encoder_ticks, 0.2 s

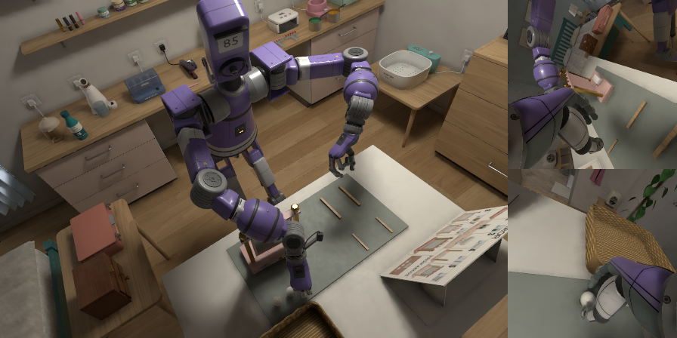R joints 109 20 -120 62 74 -56 84, 634 -156 50, -18 10 -98, 85 -49 -21, 37, tips 15 21 125, 24 74 125, 7 74 125, -10 40 66. L joints 102 68 -79 116 102 -54 -67, 474 173 232, 47 -2 -88, 17 98 7, 34, tips 15 -22 125, 24 -71 126, 7 -71 125, -10 -40 66. Torso joints 460. Base. Camera 935 -371 1087, -60 26 -75, 55 82 -15
3292,2277,684,2748,2895,1415,3005,37,15,21,125,24,74,125,7,74,125,-10,40,66,3212,2818,1147,3368,3207,1437,1286,34,15,-22,125,24,-71,126,7,-71,125,-10,-40,66,460,0,0,2048

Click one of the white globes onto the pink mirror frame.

3284,2274,684,2744,2888,1420,3009,29,15,25,125,24,69,125,7,68,125,-10,40,65,3212,2818,1147,3369,3207,1437,1286,34,15,-22,125,24,-71,126,7,-71,125,-10,-41,65,460,0,0,2048
